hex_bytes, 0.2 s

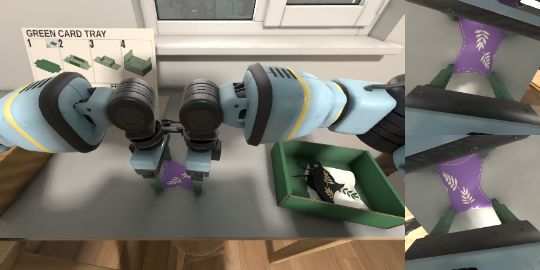R -8 359 216, -3 100 0, 9 0 100, 86. L -105 358 218, 6 100 -1, -7 0 -100, 82. Base. Head 0 46. Camera 1152, 0 71 70, 100 0 0

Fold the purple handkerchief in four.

80E8007E08047FE8093F780D7FE7E780180680C2EA800800800800800
